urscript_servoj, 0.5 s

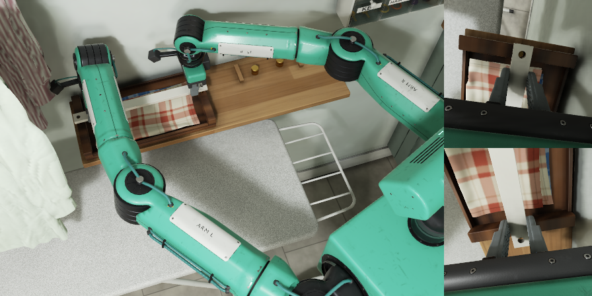R joints 93 -4 -91 44 -87 89 -22, 739 64 1045, 1 1 -100, 94 -34 1, 25. L joints 94 21 -99 40 -95 88 -91, 829 324 1043, 7 21 -98, 94 -33 0, 25. Torso joints 674. Base. Camera -41 532 2311, 40 -29 -87, -59 -81 0
servoj([1.6152, -0.0704, -1.5926, 0.7680, -1.5255, 1.5607, -0.3889]) # right
rq_move(197) # right
servoj([1.6451, 0.3705, -1.7255, 0.6947, -1.6520, 1.5334, -1.5832]) # left
rq_move(197) # left
set_torso([0.674])
set_base([0.000, 0.000, 0.0000])

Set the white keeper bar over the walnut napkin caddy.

servoj([1.5987, -0.0727, -1.6023, 0.7677, -1.5372, 1.5427, -0.3727]) # right
rq_move(255) # right
servoj([1.6290, 0.3651, -1.7292, 0.6876, -1.6563, 1.5210, -1.5820]) # left
rq_move(254) # left
set_base([0.000, 0.000, 0.0002])
